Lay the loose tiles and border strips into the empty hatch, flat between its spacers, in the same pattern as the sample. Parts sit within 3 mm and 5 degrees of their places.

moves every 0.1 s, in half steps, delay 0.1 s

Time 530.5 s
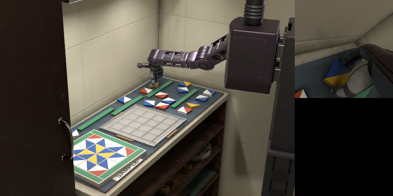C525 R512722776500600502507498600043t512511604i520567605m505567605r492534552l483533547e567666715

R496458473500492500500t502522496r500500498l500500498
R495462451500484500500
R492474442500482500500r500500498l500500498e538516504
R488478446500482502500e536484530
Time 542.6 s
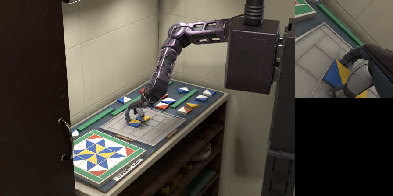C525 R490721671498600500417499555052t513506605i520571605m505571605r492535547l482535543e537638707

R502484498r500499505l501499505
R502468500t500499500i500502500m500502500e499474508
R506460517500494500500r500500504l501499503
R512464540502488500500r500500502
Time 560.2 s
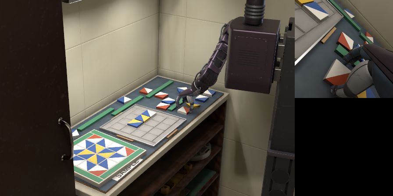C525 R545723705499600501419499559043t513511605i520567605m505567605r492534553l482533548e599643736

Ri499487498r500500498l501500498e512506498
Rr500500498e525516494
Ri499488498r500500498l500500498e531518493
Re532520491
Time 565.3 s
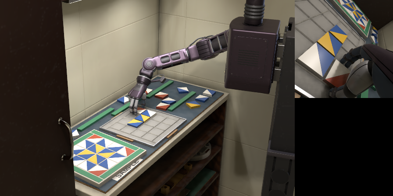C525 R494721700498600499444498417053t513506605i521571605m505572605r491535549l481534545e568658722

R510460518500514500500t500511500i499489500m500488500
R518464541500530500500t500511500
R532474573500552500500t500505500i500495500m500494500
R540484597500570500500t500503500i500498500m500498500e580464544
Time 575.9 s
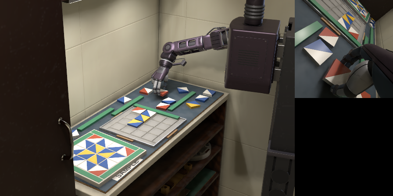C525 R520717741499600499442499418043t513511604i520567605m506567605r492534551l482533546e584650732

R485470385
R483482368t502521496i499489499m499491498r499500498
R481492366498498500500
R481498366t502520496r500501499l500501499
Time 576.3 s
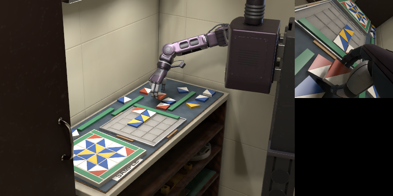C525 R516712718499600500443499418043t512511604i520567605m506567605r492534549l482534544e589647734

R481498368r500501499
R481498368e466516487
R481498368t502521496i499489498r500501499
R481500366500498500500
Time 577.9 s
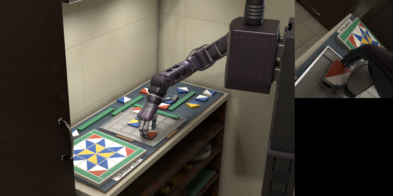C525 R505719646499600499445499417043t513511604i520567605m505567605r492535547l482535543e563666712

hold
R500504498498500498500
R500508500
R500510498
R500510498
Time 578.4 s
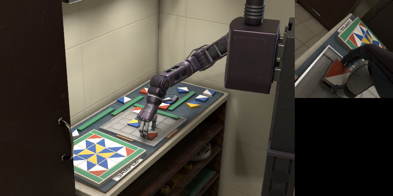C525 R505720646500600498445499417043t513511604i520567605m505567605r492535547l482535543e563666712

hold
R500504498t501516498i499491499m500493499r500501500
Rt500506500i500497500m500497500
Rt500499500i500501500m500501500r500499500
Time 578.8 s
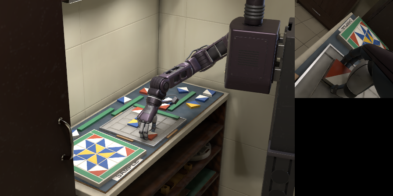C525 R505721646500600498445499417043t512511604i520567605m505567605r492536547l482535543e563667712

Rt500497500i500503500m500503500r500499500
Rt500496500i500505500m500505500
hold
Ri500502500m500502500
Rr500500502l500499503
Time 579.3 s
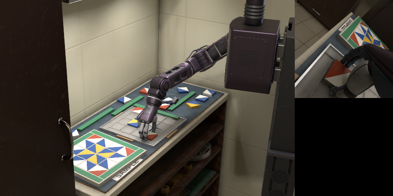C525 R505721646500600498445499417052t512507605i520571605m505571605r492535547l482535543e563667712

R500496498t500499500i500501500m500501500r500499505
R500482498l501498503
R502468502500502500500l500499504
R500462524500510500500i500501500r500500502
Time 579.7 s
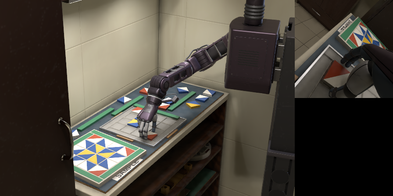C525 R505719646500600498445499417054t512506605i520572605m505573605r492534552l482533546e563667712

R498464554500522500500l500500503
R496474594500538500500r500500502
R496484625500550500500
R497494641500556500500r500500502e571466555
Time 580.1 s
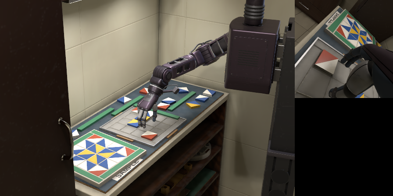C525 R504713660500600498430498429055t512505605i520573605m505573605r492534554l482533550e568663719

R495498643502558500500
R495500643502558500500
R495500643502558500500
R495500645502558500500
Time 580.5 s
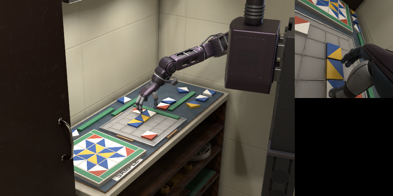C525 R504712689499600498408499462055t512505605i520573605m505573605r492534555l482533550e582657728

R495500645502558500500
R495500643500558500500
R495500643502558500500
R495498645502558500500
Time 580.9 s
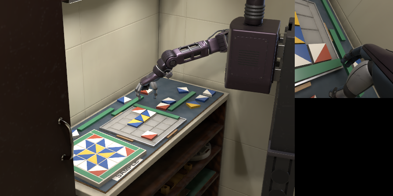C525 R503712719499600499400499502055t512505605i520573605m505573605r492534555l482533550e590653731

R493500641502556500500
R494504624502550500500
R495508604502544500500
R497514576502532500500
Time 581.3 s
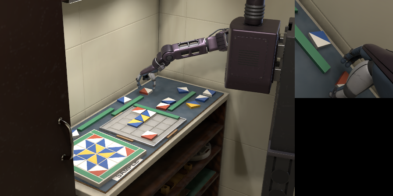C525 R502713746499600499407499538055t512505605i520573605m505573605r492534555l482533550e590652732

R497520548502520498500
R496528524502510498500
R499530510502506500500e487508492
R500522500
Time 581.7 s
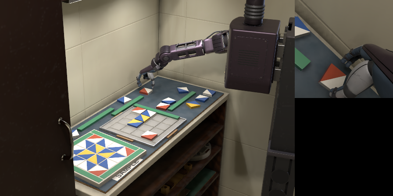C525 R502718756499600500413499550055t512505605i520573605m505573605r492534555l482533550e586654730

hold
hold
hold
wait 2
R500510498
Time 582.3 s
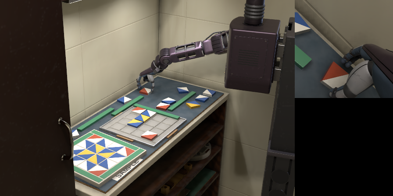C525 R502720756499600500414499551055t512505605i520573605m505573605r492534555l482533550e585654730

R500518498
R500518498
R500510498t500504500i500496500m500495500
hold
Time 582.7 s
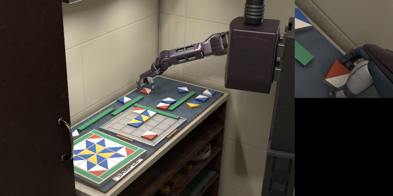C525 R502723756499600500414499551055t512505605i520573605m505573605r492534555l482533550e584656729

Rt500504500i500496500m500495500
Rt500504500i500495500m500495500
Rt500504500
Ri500496500m500500499
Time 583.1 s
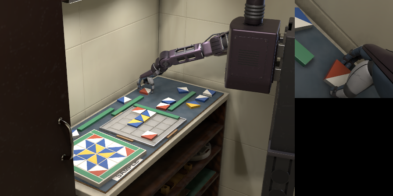C525 R502723756499600500414499551046t512508605i520567606m505567605r492534555l482533550e584656729

Rt500505500i500499500m500498500
Rt501513499i500495500m500494499r500500498l500500498
Rt501521497i499491499m500490498
Rt501522496m500490497r500500497l501500498
R500496498t501523496i499489498m499488497l501500498
R500482498i499488498r500500498
R499466494r500500498l500500498
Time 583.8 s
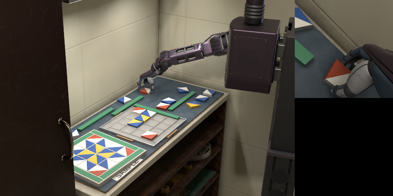C525 R502723756499600500414499551043t512510605i520566606m505566605r492534552l483533547e584656729

R492460475m500488497r499500498l500500498
R484462447
R471466409500502500500i499489498r500500498l500500498
R461470379
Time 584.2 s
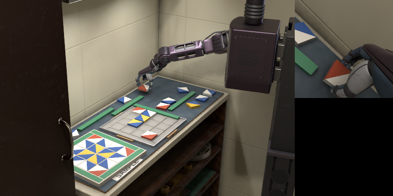C525 R500715749499600501414499551043t512510605i520565606m505565605r492534550l482533545e585654730

R458482362500502500500
R456492360500502500500t502522496m500489497r500501498l500501499
R456498360500502500500e444536457
R456498360500502500500e437534450
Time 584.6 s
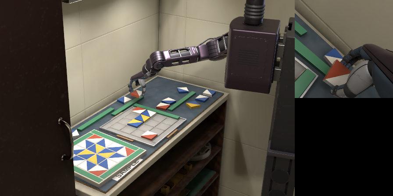C525 R491712723499600501415499552043t512510605i519565605m505565605r492534548l482534544e579660725

R456498360500502500500e432534441
R458500360500502500500e429532431
R458498360500502500500t501521496i500490498r499501499l500501499
R458500362500502500500e427516420
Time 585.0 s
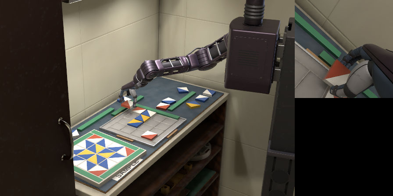C525 R481712695499600501416499554043t513510605i520565605m506565605r492534548l482534543e565667714

R462502375500502500500e422488438
R469504396500502500500e426468455
R478510428e449476464
R487514454e472494468
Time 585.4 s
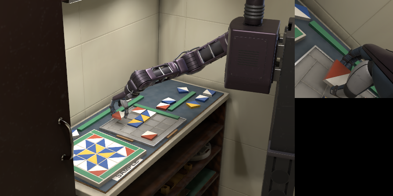C525 R474713672499600501416499555043t512510604i520565605m506565605r491535547l482535542e550666701

R494520473e489506476
R498522486e496510483
R501516492r500501500e499506492
hold
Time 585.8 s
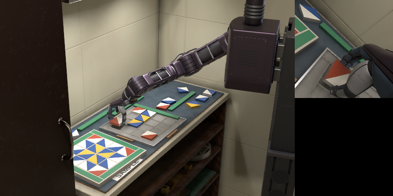C525 R472718667499600501416499555043t512510604i520565605m506565605r491535547l482535542e547666695

Rm499490498
hold
hold
R500506500502502500500
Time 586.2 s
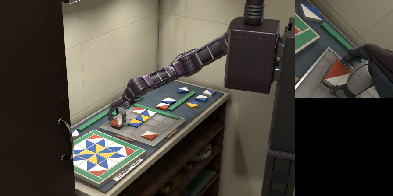C525 R472718667499600501416499555043t512510604i520565605m505565605r491536547l482535542e546666695

R500514502
R502516500t502520497
R502512498
hold
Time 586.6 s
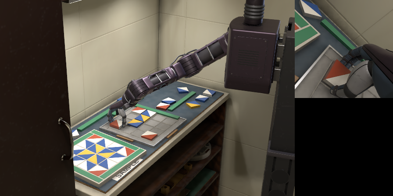C525 R472721667499600501417499556043t513510604i520565605m505565605r491536547l482535542e547667694

R500502498t501515498i499493499m500492498
Rt500505500i500498500m500497500
Rt500499500i500501500m500501500
Rt500497500i500503500m500504500
Rt500496500i500505500m500505500
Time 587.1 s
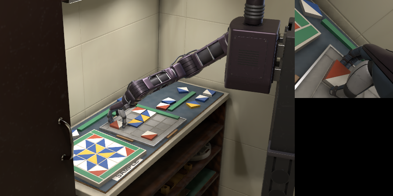C525 R472721667499600501417498556045t513508605i520566605m505566606r491536547l482535542e547667694

Rm500504500
Rt500499500i500503500m500503500r500499501l500500501
Rt500501500l501498502
R500496498t500500499i500502500m500503500r500498505l500499503
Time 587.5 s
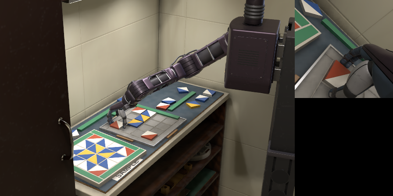C525 R472721667499600501417499556053t513505605i520571605m505571605r491535547l481535543e547667694

R500482498t500500499m500502500r500499504l501498505
R502468500t500499500
R500462514500502500500r500500502
R499464532t500500501l500500502
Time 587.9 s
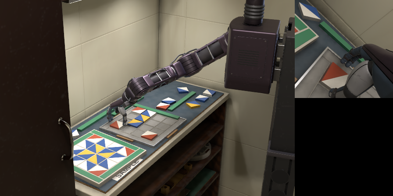C525 R472717668499600501417498556055t513505604i520572605m506573605r491534552l482533548e547666695

R498466552500504500500r500500502
R500468569500504500500
R499480573500504500500r500500502l500500501
R499490564500504500500e513484534
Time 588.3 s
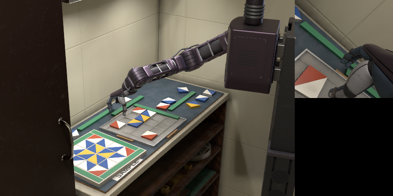C525 R472711679499600501418499558055t513505605i520572605m506573605r491534554l482533549e549663702

R499498544e508486525
R498498524500502500500r500500501
R501500510
hold
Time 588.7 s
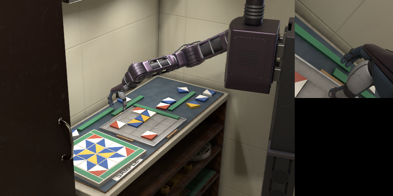C525 R472710688499600501419499559055t513505605i520572605m506573605r491534555l482533550e551661707

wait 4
R501498496
hold
hold
hold
B501503502
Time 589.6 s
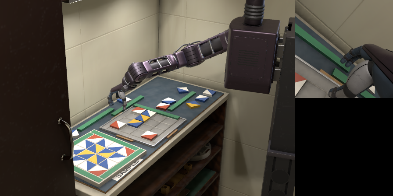C525 R472710688499600501420499559055t513505605i520572605m506573605r492534555l482533550e551661707

B505512509
B510524518
B515535526
R495502491 B519544533
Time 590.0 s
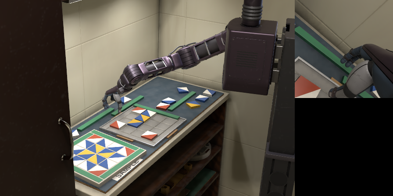C525 R464710678499600500417499556055t513505605i520572605m506573605r492534555l482533550e544661701

B521551538
B523556541
B523556541
B521553539
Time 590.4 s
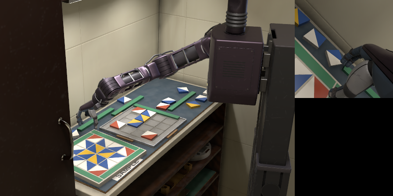C525 R442711641499600501411499546055t513505605i520572605m506573605r492534555l482533550e520661676

B519548535
B516539529
B512528522
B507516513
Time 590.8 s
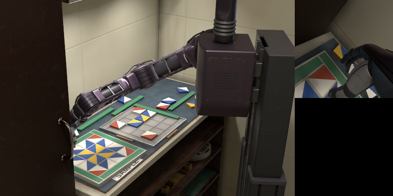C525 R427711608499600501407499537055t513505605i520572605m506573605r492534555l482533550e500661650

hold
hold
hold
hold
